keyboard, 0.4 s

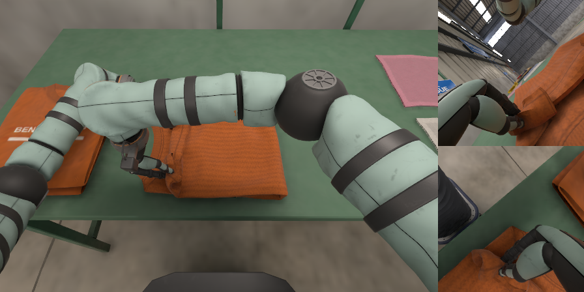R -119 430 212, 67 75 0, -75 67 0, 2, tips 10 28 105, 17 40 105, 8 44 106. L -120 430 410, 61 79 0, -79 61 0, 0, tips 13 -29 105, 18 -41 105, 7 -42 105. Base. Head 0 45. Camera 1293, 0 83 55, 100 0 0

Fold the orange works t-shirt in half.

R> z10 thumb -3 -41 16 index 2 38 11 middle 0 27 6 L> z11 thumb -3 41 14 index 2 -37 11 middle 0 -28 6
